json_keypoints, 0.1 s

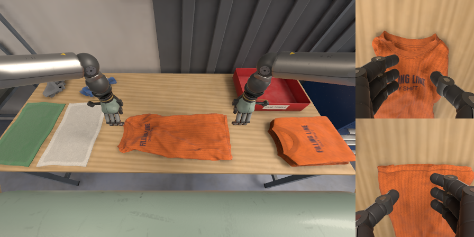R 529 -301 965, -1 0 -100, -100 0 1, 47, tips 0 -33 145, 23 31 147, 0 32 146, -23 32 147. L 526 299 964, -1 -1 -100, 100 0 -1, 47, tips 0 33 144, 23 -32 147, 0 -31 146, -23 -32 147. Base. Head 0 57. Camera 126 0 1581, 54 0 -84, 0 -100 0
{"right": {"points": [530.0, -301.4, 1085.4, 563.0, -301.2, 965.2, 495.8, -301.1, 965.5], "thumb": [0.0, -33.2, 144.7], "index": [23.0, 31.4, 146.8], "middle": [0.0, 31.6, 146.2], "ring": [-23.0, 31.7, 146.6]}, "left": {"points": [527.4, 299.2, 1083.9, 559.6, 298.5, 963.7, 493.0, 298.5, 964.2], "thumb": [0.0, 33.1, 144.5], "index": [23.0, -32.0, 146.7], "middle": [0.0, -31.2, 146.2], "ring": [-23.0, -32.0, 146.7]}, "base": [0.0, 0.0, 0.000], "head": [0.000, 1.000]}

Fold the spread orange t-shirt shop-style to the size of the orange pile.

{"right": {"points": [562.2, -287.0, 1063.7, 596.2, -286.8, 943.7, 528.6, -286.7, 943.6], "thumb": [0.0, -33.8, 144.8], "index": [23.0, 31.0, 146.7], "middle": [0.0, 32.0, 146.0], "ring": [-23.0, 31.0, 146.6]}, "left": {"points": [552.6, 284.6, 1062.3, 585.6, 283.6, 942.2, 519.1, 284.1, 942.4], "thumb": [0.0, 33.3, 144.4], "index": [23.0, -31.7, 147.2], "middle": [0.0, -30.6, 146.3], "ring": [-23.0, -31.8, 147.2]}, "base": [-0.1, -0.2, 0.000]}
